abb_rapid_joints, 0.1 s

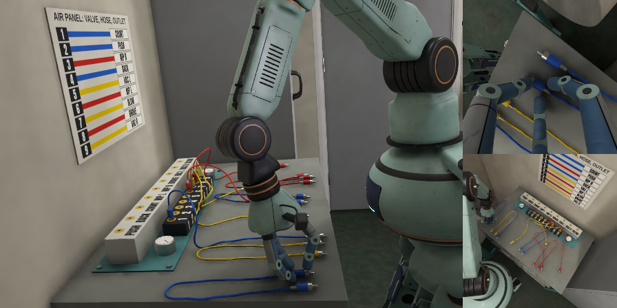R joints -43 44 105 10 42 29, 287 335 872, -27 -3 -96, 96 9 -28, 25, tips 0 -20 147, 17 10 147, -18 10 147. Torso joints 322. Base. Camera 253 1000 1271, 18 -95 -26, -98 -16 -11
MoveAbsJ [-43.3,44.0,104.6,10.4,42.0,29.4], vmax, fine, tool0;
g_MoveTo 24.6;
Set_thumb [0.0,-20.0,146.7];
Set_index [17.3,10.5,146.8];
Set_middle [-17.9,10.2,146.9];
Set_torso [322.0];
Set_base [0.0,0.0,0.0];

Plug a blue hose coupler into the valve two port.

MoveAbsJ [-43.5,44.2,105.1,10.7,41.2,29.3], vmax, fine, tool0;
Set_thumb [0.0,-20.7,146.3];
Set_index [17.2,10.4,146.9];
Set_middle [-17.7,10.2,146.9];
